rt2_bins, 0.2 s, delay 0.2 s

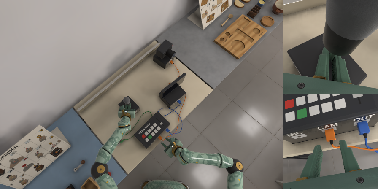R 520 69 928, 43 47 -77, 73 -68 -1, 33. L 770 335 937, 83 0 -55, 1 -100 0, 8. Base. Camera 427 175 2129, 33 5 -94, 5 -100 -4

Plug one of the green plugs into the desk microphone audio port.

0 128 128 128 128 128 128 179 136 136 128 128 128 128 255 128 128 128
